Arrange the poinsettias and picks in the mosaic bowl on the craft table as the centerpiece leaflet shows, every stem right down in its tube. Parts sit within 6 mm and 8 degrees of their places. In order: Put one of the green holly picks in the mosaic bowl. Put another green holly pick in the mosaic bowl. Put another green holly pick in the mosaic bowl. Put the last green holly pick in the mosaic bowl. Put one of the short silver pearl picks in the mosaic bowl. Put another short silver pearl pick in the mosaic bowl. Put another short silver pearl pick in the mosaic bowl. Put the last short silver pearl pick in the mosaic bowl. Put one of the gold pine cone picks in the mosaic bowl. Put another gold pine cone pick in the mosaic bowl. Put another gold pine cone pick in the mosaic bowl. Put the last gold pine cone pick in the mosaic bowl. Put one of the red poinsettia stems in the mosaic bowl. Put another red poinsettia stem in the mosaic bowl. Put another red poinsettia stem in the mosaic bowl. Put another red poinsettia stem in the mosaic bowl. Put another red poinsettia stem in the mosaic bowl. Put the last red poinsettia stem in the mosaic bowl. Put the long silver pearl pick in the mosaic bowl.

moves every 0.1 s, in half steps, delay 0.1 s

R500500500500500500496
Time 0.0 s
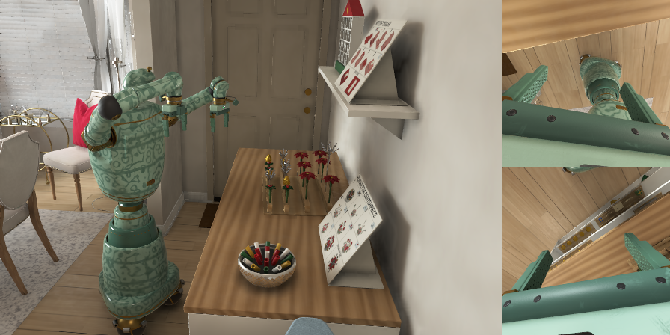C521 R420626679500600500547500588110e367587632 L461640753500600501453501412110e452603821

R513510506508492491500
R536524515521478476495
R549528538543474466500 L498498499
R547518566568478464496
R534488584585492471500
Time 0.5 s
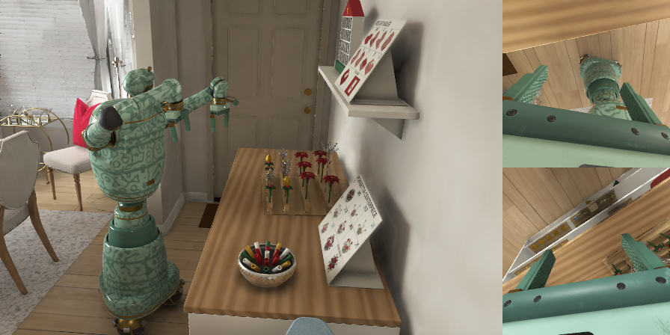C521 R429631687518594530529466589097e369603623 L461640753500600501453500412110e452603821

R522454588597508482496
R516426576601520494500
R513406555602526507496
R515392532601528519500
R517386507598526526495 L499500502
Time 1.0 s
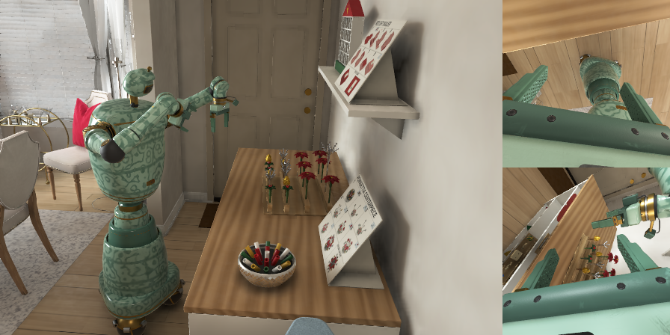C521 R434612704534539586539411525089e370630617 L461640753500600501453500412110e452603821

R521386483597526533500
R523390463596524537496
R527396443595522541500
R531406427594518543496e478532492
R535418410596516544500e470518487
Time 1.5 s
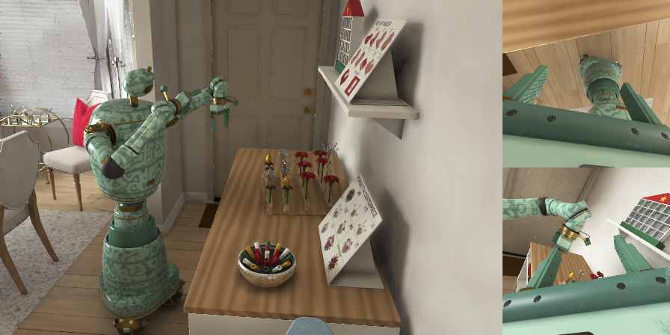C521 R441584693551477583563444446076e367643616 L461640753500600501453500412110e452603822

R539432398595512546495e461496478
R541450387595510546500
R542464379595510546496
R541484370596510544500
R539504362596512544496
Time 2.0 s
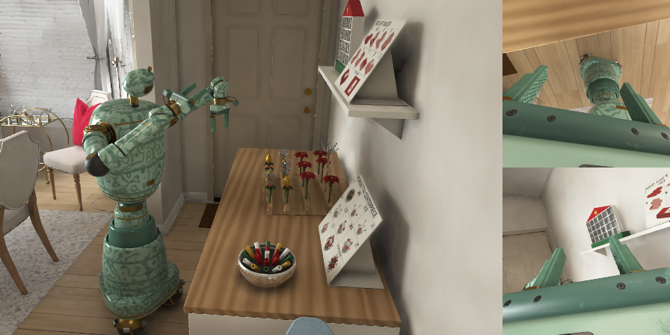C521 R451573663574447542562529427067e353633609 L461640753500600501453500412110e452603822

R540530360593514545500
R538550361593514545495
R530570368596514544500
R520586375597516543496
R512602384595518541500
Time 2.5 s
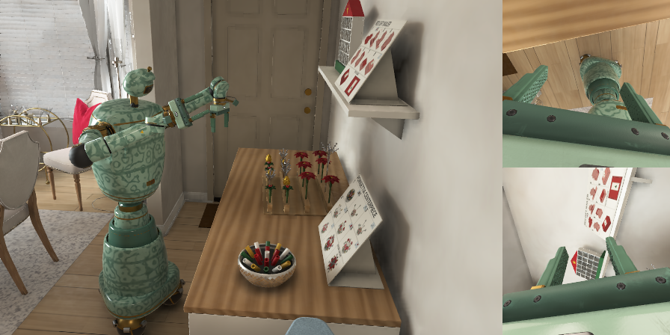C521 R459587628594466491531592478054e343628607 L461640753500600501453500412110e452603822

R502614395594522540496
R489628407593526542500
R473636419593528542496
R458638434592532539500e480498498
R446638448589536540495e480496498
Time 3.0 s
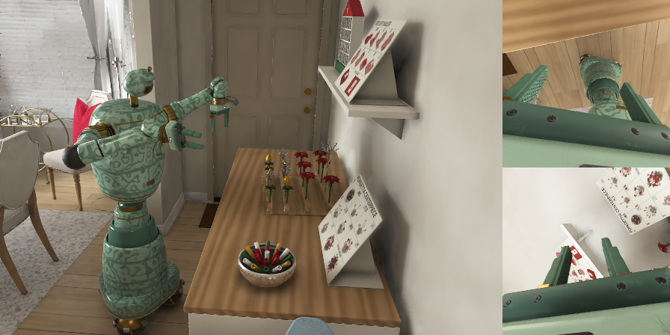C521 R454621605590521462504584554046e338629606 L461640753500600501453500412110e452603822

R431636462586542540500e480496498
R420632474584546543496e480496498
R406622489580550543500e481494499
R393614500576556545496e483490500
R385600508569558548500
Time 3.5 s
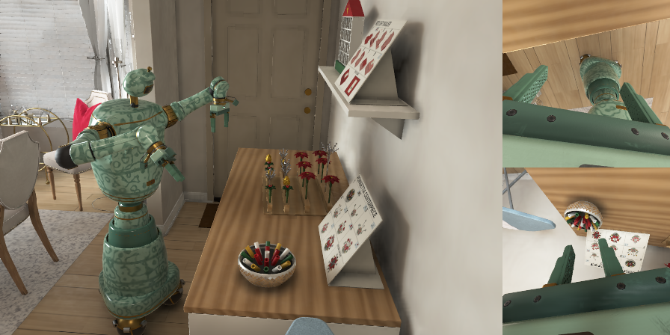C521 R431655599555577467519528594033e331628606 L461640753500600501453500412110e452603822

R381582515564560549495
R382566520558560547500
R393546521547556545496
R409530520538546541500
R431516516527536531500
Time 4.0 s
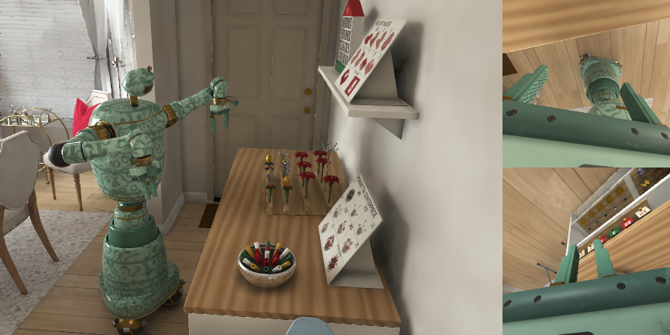C521 R403670604509599493560500580024e326626606 L461640753500600501453500412110e452603822

R456508511517524521500
R481502504
hold
R500498500
hold
hold
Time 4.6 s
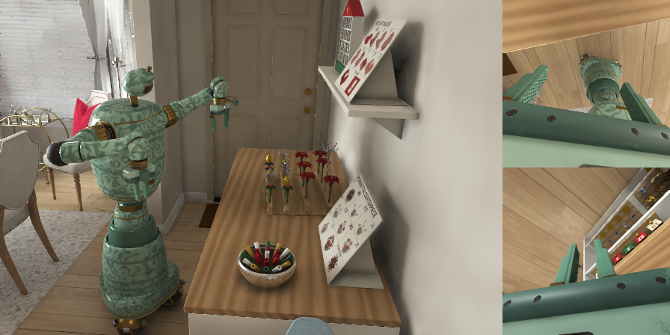C521 R397671606500600500568500573024e325625606 L461640753500600501453500412110e452603822

R499498502 L497498501
R499488502e499490502 L497486501e489474502
R497470501e498478503 L499470502e481450504
R497452501e498464506 L498452503499500497500e478436504
R496444502e498458506 L496446502e479434502
R499444502501502498500e500454507 L499444502e481434499
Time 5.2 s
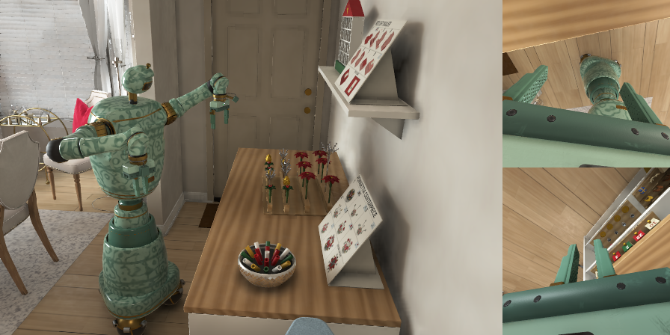C521 R397664606500600500568500573024e325619607 L461632753500600501453501412110e447591822

R500452500e501456506 L500450500e484442499
R500460500500500500500e501460506 L500458500e488450499
R500460500e501460506 L502460501e488450499
R502464501e501462506 L501464498e491452499
R500478500e502472504 L501478498e494462498
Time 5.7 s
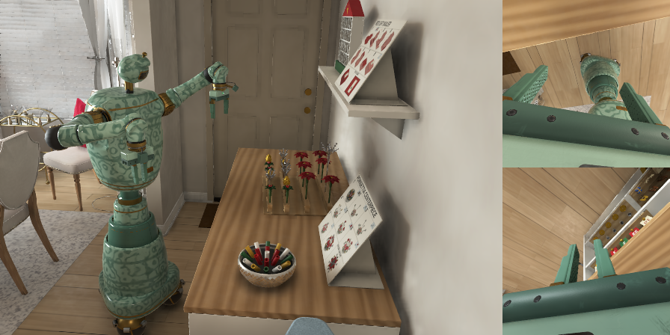C521 R397651606500600500569500573024e325608608 L461620753500600501453501412110e444576822

R500494500
hold
R500500500 L502500501
R500496500500500500500 L499498502500500500500
hold
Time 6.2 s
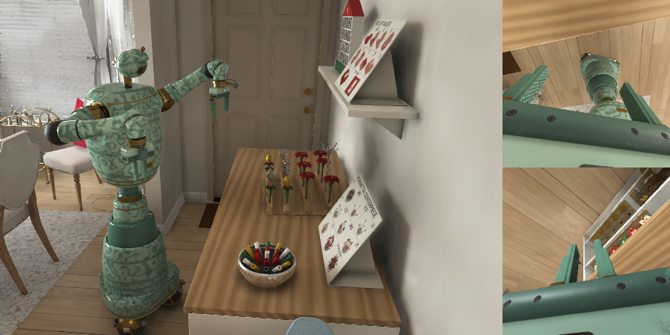C521 R397650606500600500569500573024e325606608 L461619753500600501453501412110e444574822

hold
L500498500 B503499502
B506498505
B509497507
B513495510
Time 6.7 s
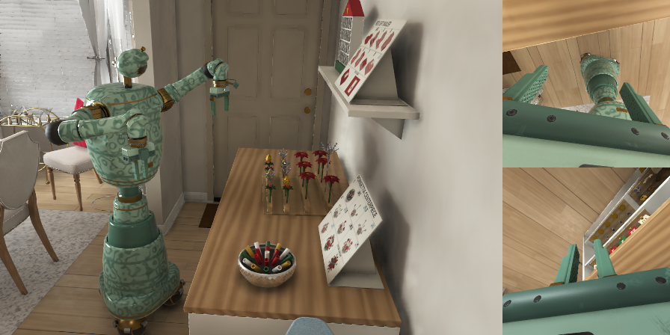C521 R399650605500600500568500573024e329606607 L462619753500600501454501411110e444574821

B516494512
B519494514
B521493516
B523492518
B525491519
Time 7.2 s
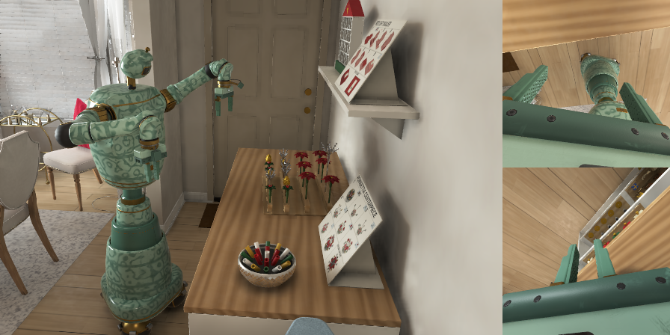C521 R414650601500600500564500577024e344606598 L469619752500600501459501409110e448574819

B527491521
B528490522
B529490522
B529490522
B528491521
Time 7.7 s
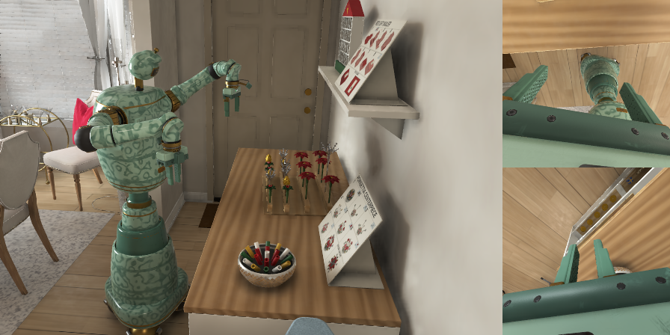C521 R435650596500600500558500581024e366606588 L479619750500600501466501406110e452574816

B528491521
B527491521
B526491520
B524492518
B522492516
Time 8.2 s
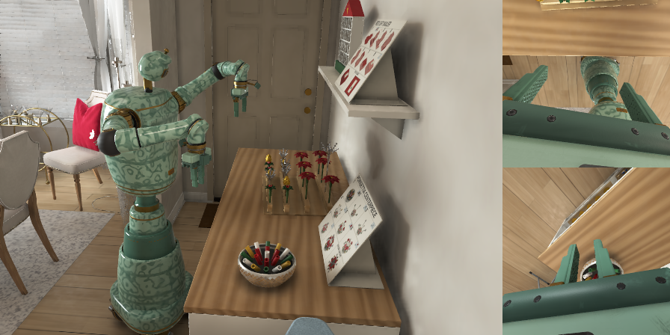C521 R457650592500600500552500586024e388606580 L488619750500600501473501404110e457574813

B519493514
B516495512
B513496510
B510496508
B507497505
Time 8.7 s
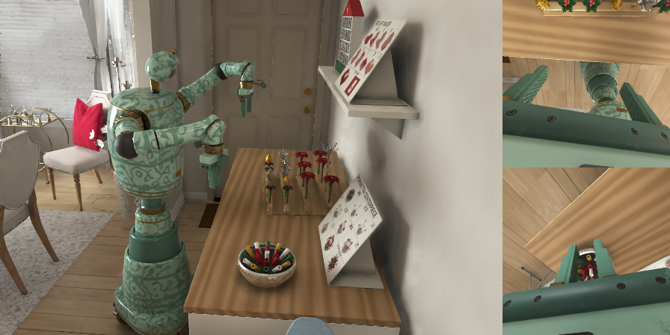C521 R470650591500600500548500588024e401606575 L495619750500600501478501403110e460574812

hold
B501500501
hold
B502499502
B503499502
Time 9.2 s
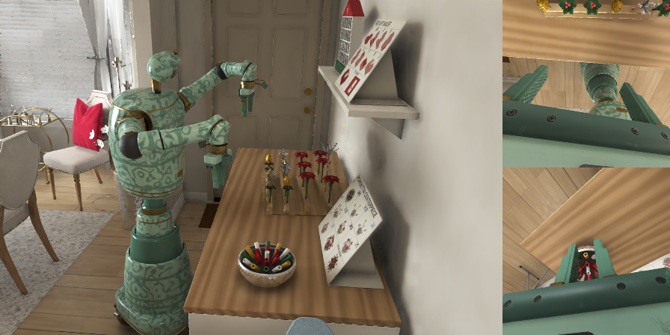C521 R472650591500600500547500588024e403606575 L495619750500600501478501402110e461574812

B504499503
B504498503
B505498504
B506498505
B507498505
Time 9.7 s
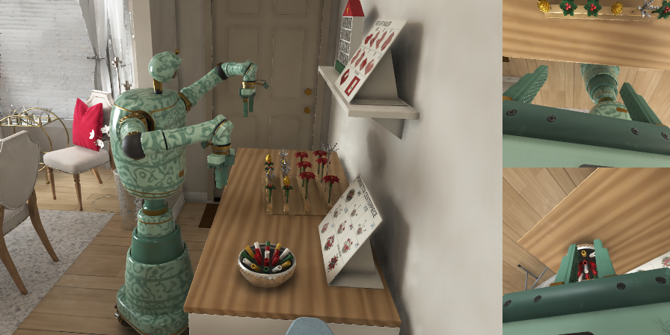C521 R476650591500600500546500589024e407606574 L497618750500600501480501402110e461574811

B508497506
B508497506
B508497507
B509497507
B510496508
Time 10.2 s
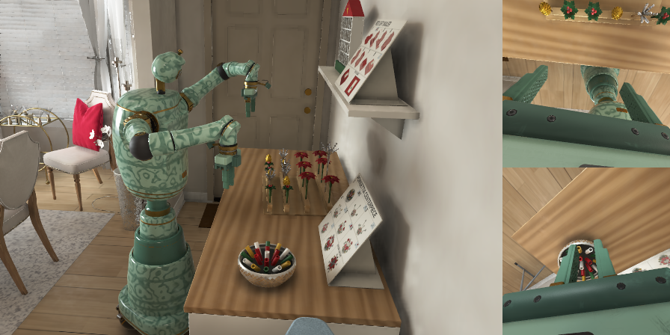C521 R483650591500600500544500590024e414606572 L500619751500600501482501402110e463574811

B510496508
B510497507
B511497508
B511496508
B510496508
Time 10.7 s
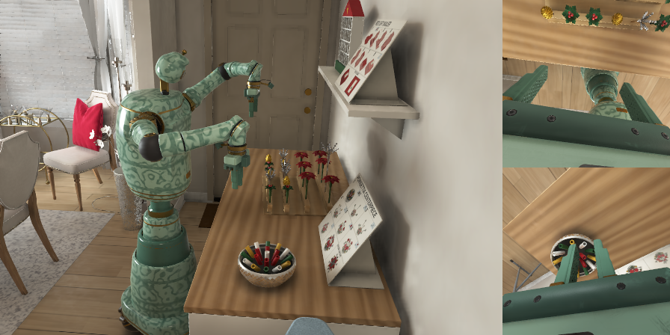C521 R491650591500600500541500591024e423606570 L503619751500600501485501401110e465574810

B510496508
B510496508
B510497508
B510497507
B510497507
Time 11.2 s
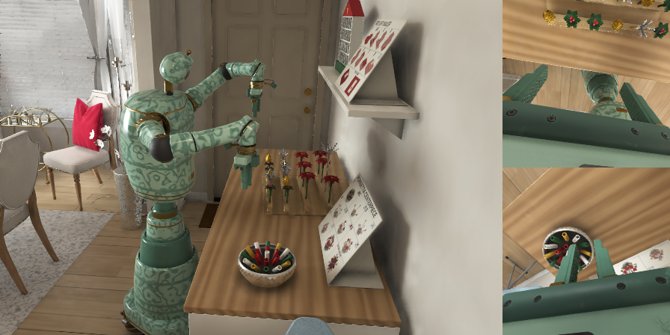C521 R499650591500600500538500592024e432606568 L507619751500600501488501401110e467574809

B509497507
B508497506
B508497506
B507497506
B506498505
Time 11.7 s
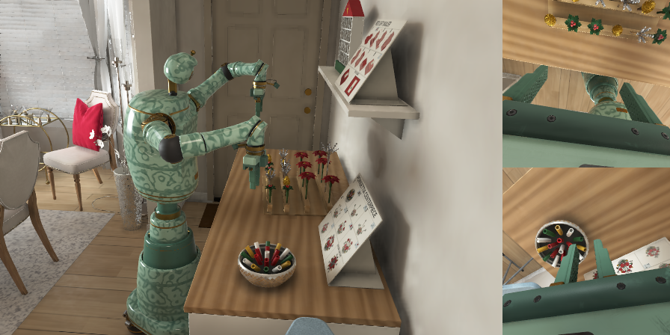C521 R506650591500600500536500593024e439606567 L510619752500600501490501401110e469574809

B505498504
B505498503
B504498503
B503499503
B502499502
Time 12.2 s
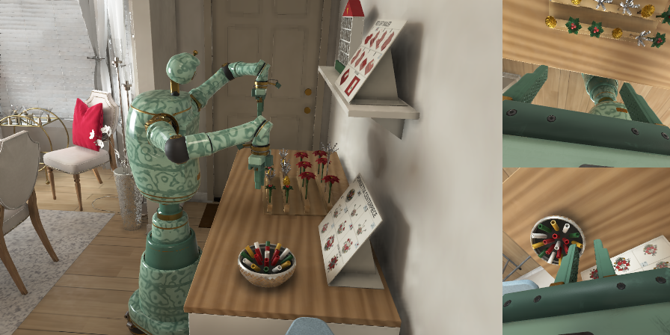C521 R510650591500600500535500594024e443606566 L512619752500600501491501400110e469574809

B502500501
hold
hold
hold
hold
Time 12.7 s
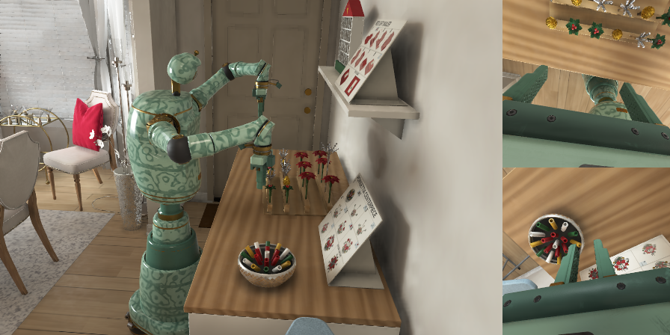C521 R511650592500600500535500594024e444606566 L513619752500600501492501400110e470574809

hold
hold
hold
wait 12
R503516485500502500500
R507534466500504500500
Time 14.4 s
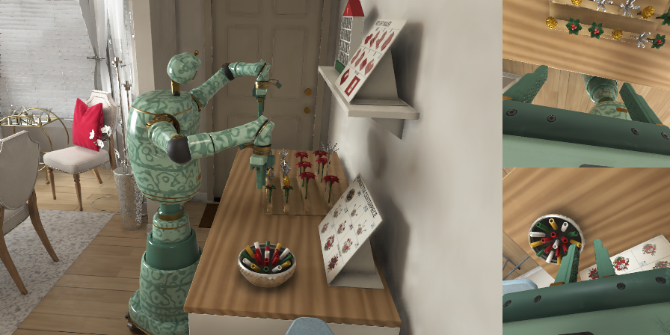C521 R511651591500600500535500594024e444607566 L512619752500600501492501400110e470574809

R511554445500506500500
R513566431500506500500
R514578423498508499500
R516580421499508497500
R517578422499508497500
